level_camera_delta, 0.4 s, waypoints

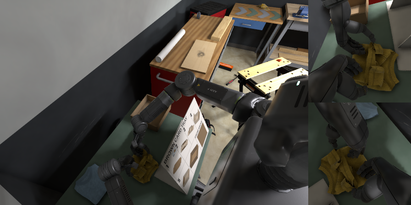R -76 833 324, 53 80 -27, -84 55 -2, 39, tips 15 20 124, 21 74 125, 4 74 125, -13 75 122, -27 77 109. L -138 841 237, 24 94 -23, 1 -24 -97, 39, tips 15 -20 124, 21 -74 125, 4 -74 125, -12 -75 122, -27 -77 109. Base. Camera 1689, -2 76 65, 100 2 0

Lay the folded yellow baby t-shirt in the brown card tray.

R520497488501501501501t500500500i500500500m500500500r500500500l500500500 L520497488499500499501t500500500i500500500m500500500r500500500 B500500500
